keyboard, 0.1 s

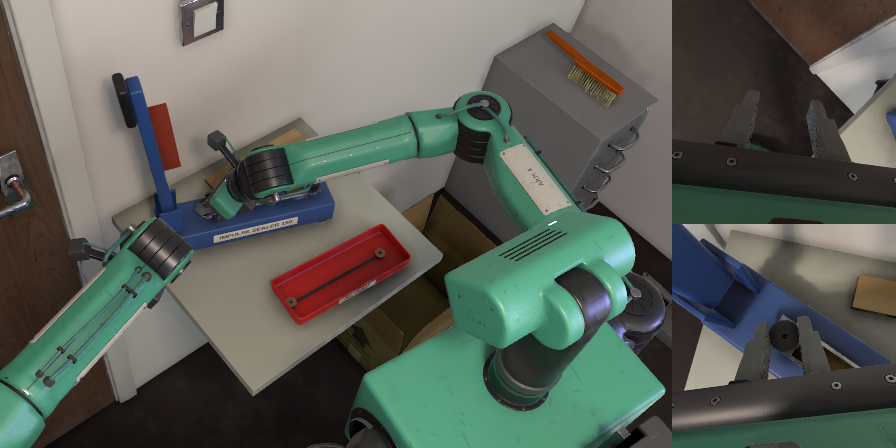R -102 1122 852, -53 81 26, 43 -1 90, 26. L -218 1039 577, -41 91 10, 24 1 97, 46. Base. Camera 1216, 10 80 59, 99 -12 0

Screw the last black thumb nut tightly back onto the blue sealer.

R> s1 e10 x10
